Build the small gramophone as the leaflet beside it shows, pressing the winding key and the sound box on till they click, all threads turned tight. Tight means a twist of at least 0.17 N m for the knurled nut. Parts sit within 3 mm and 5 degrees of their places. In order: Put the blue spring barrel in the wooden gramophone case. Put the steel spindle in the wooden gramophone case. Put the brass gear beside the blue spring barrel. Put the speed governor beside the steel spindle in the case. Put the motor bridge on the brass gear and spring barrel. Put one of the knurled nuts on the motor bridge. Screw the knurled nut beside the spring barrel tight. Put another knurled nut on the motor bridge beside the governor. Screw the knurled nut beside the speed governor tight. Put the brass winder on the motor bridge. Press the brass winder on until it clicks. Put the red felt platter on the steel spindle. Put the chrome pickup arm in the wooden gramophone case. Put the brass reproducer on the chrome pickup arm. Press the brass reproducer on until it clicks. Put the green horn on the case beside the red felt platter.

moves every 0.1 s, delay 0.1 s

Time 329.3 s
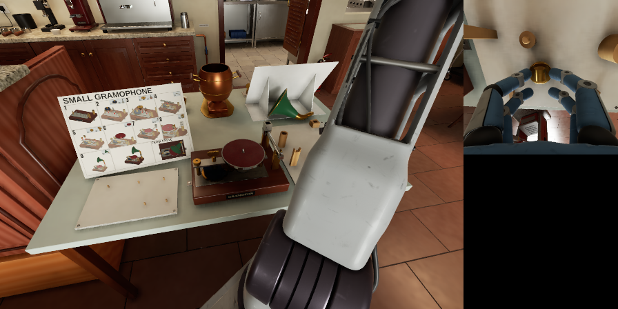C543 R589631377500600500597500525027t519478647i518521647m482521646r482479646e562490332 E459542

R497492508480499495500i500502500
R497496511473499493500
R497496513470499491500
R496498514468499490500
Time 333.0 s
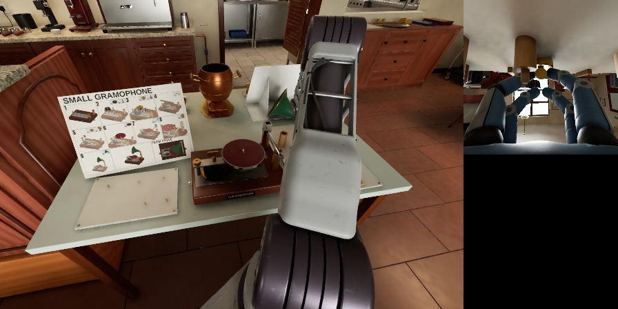C543 R589630379524557422595501530017t519483646i518516647m482508646r482492646e555526365 E459542

Rm500499500r500501500
Rt500507498i500490497m500492496r500508496
Rt500513495i500482493m500484491r500517491
Rt500516494i500477490m500479488r500522488
Rt500515494
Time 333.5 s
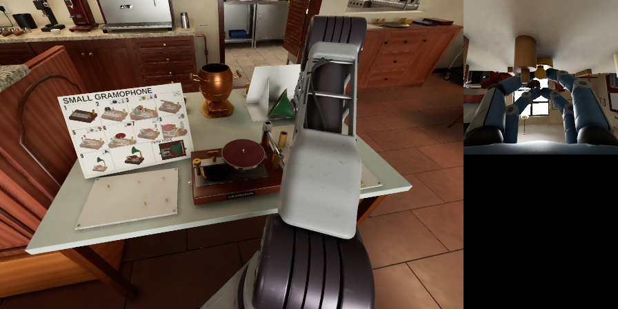C543 R589630379524558422595501530013t519485646i518514646m482506646r482494646e555526365 E459542

Rt500512495i500482492m500483491r500517491
Rt500507497i500489496m500489495r500510495
Rt500505498i500491497m500491497r500508497
Rm500491496
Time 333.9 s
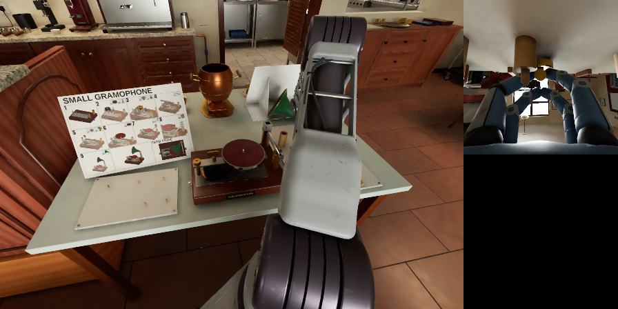C543 R589630379524557422595501530012t519485646i518513646m482506646r482495645e555526365 E459542

Rt500506498
R500496500r500509496
R500490500
R500482500500499502500
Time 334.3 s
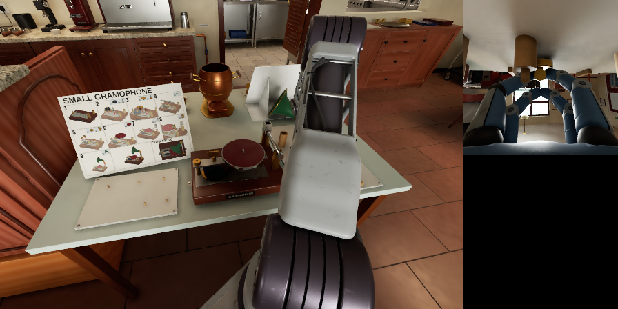C543 R589628379524557422595501530013t519485646i518513646m482506646r482494646e555525365 E459542

R499474500501498505500
R499467499504495512500t500509497i500489496m500489495r500511495
R498464499507490522500t500510496i500487494m500487493r500514493
R497463499508487528500t500512495i500484493m500484492r500516492
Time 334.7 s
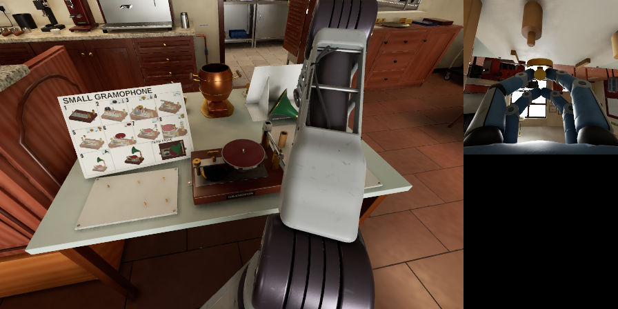C543 R588619379522562424594508534013t519485646i518513646m482506646r482494646e554516360 E459542

R495463499508486530500t500513495i500482492m500482491r500518491
R493466498509486531500t500514494i500480491m500480489r500520489
R488470497509486531500t500514493i500479490r500521488
R484476496510485529500
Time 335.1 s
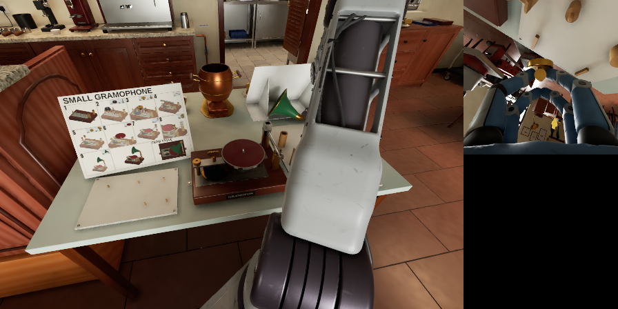C543 R585602379503578438569543558011t519486646i518513646m482505646r482495646e555498344 E459542

R480482496513484527500
R477487495516483525500
R473492494517482524500
R470495493518482524500
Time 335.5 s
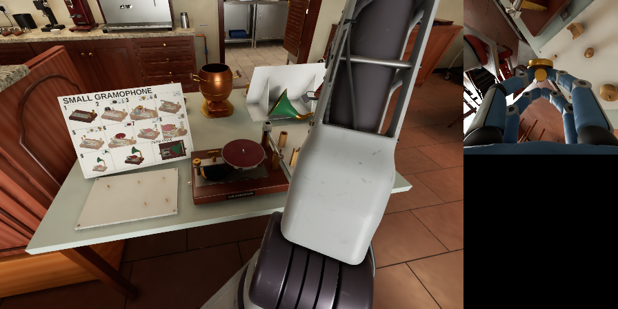C543 R575595377485587454532549581011t519487645i518513646m482505646r482495645e553488333 E459542

R468498493518482524500
R470500494518482524500
R473502495517482524500
R474504494517484522500
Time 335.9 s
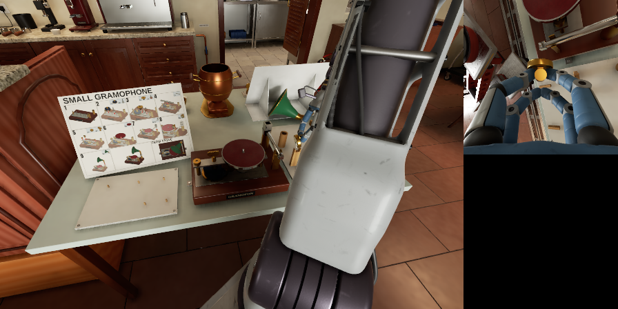C543 R563594375466589468498533594011t519487645i518513646m482505646r482495645e552483326 E459542

R473508494516486518500
R477510495513489513500
R486510497509493509500
R494507498506496505500
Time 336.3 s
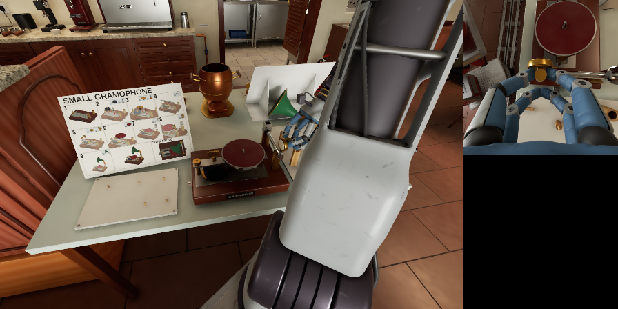C543 R551597373449583479471507596011t519487645i518513646m482505646r482495645e552482324 E459542

hold
hold
hold
R500501500500500501500
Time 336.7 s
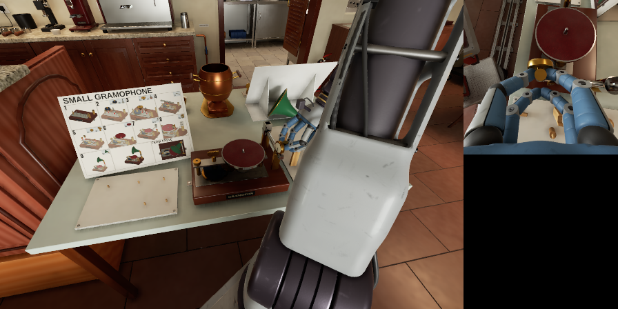C543 R549599373446582481468500595011t519487645i518513646m482505646r482495645e553482324 E459542

R499503500
R498505500501500501500
R497505500501501502500
R498505500501501502500
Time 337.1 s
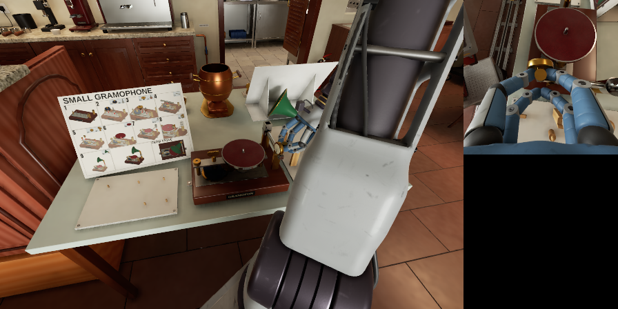C543 R549601373444581483468499595011t519487645i518513646m482505646r482495645e554483325 E459542

R499505500
R499505500
R499506500501500501500
R499506500
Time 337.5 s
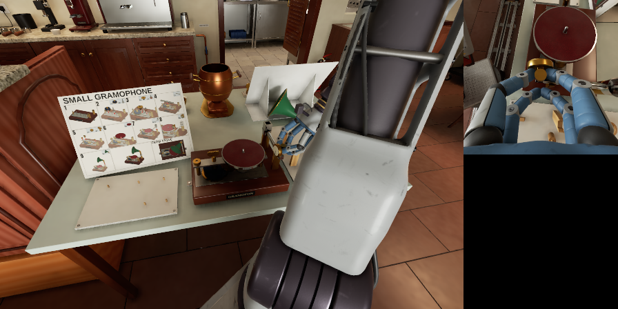C543 R548603373443581484468497595011t519487645i518513646m482505646r482495645e554484326 E459542

R500505500
R500505500
R500506500
R500506500
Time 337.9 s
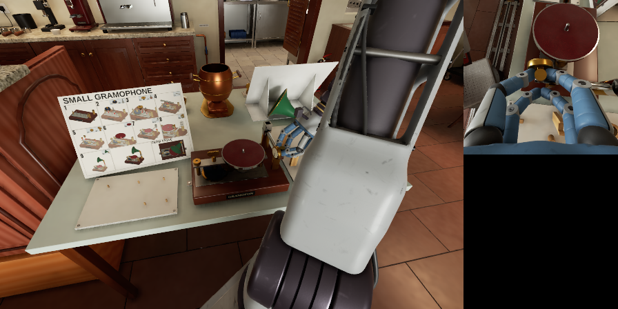C543 R548606373443581484468497595011t519487645i518513646m482505646r482495645e555484327 E459542

R500505500
R500505500
R500506500
R500506500t499514495i501479490r500520489
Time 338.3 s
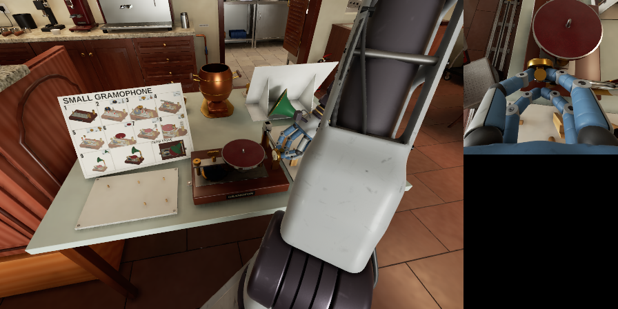C543 R548608373443580484468497595011t519486645i518513645m482505646r482495645e556486329 E459542

R500499500i501479491
Rt499513495i501479491
Rt500514494i501480491
Ri501480491
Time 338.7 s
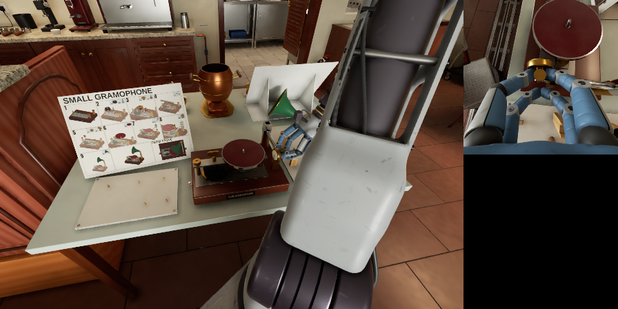C543 R548608373443580484469497595011t518486646i518512646m482505646r482495645e556486328 E459542

Ri501480491
Ri501480491
Rt500510496i501485494m500485493r500515493
Rt500503499i500496499m500496498r500504498
Rt500499500i500501500m500501500r500499500
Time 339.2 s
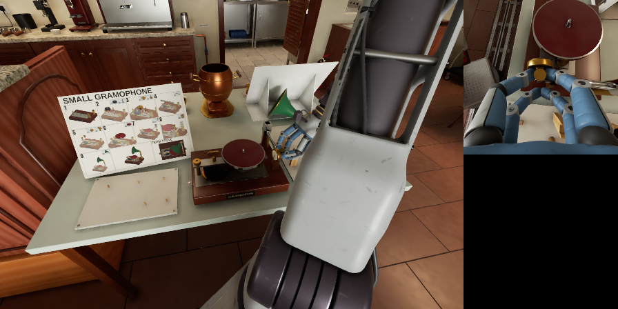C543 R548608373443581484468497595011t519486646i518513646m482505646r482495646e556486328 E459542

hold
Rt500499500
Ri500500499m500501500r500499500
Rt500497500i500503500m500503500r500497500
Rt500492500i500508500m500509500r500491500
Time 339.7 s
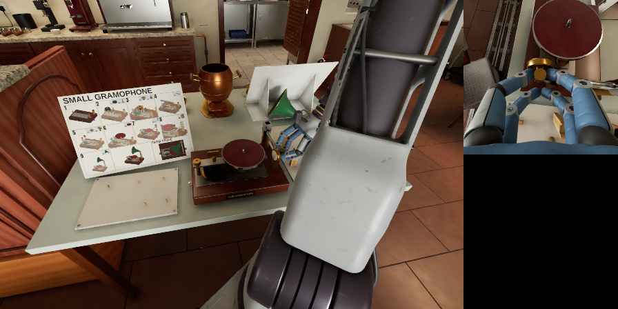C543 R548608373443581484468497595015t519484646i518515646m482508646r482492646e556486328 E459542

Rt500491500i500510501m500513501r500487501
Rt500495500i500507500
Rt500499500i500503500m500507500
Rt500502500m500503500r500497500
